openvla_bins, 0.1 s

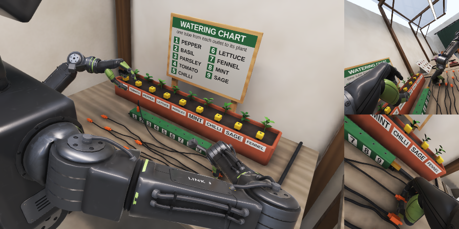R 174 233 876, -8 83 55, 59 -41 70, 1, tips 17 34 106, 18 57 108, 6 44 66, -10 40 59, -21 40 53. L -167 -124 901, 67 72 18, -73 59 35, 23, tips 15 -20 125, 15 -73 125, 6 -43 74, -10 -40 66, -21 -39 59. Base. Camera 664, 8 -83 -56

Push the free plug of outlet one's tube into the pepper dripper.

124 119 124 129 123 129 0 128 128 128 128 128 128 128 128 128 128 128 128 128 128 128 128 128 128 128 128 128 61 128 128 128 128 128 128 128 128 128 128 128 128 128 128 128 128 128 128
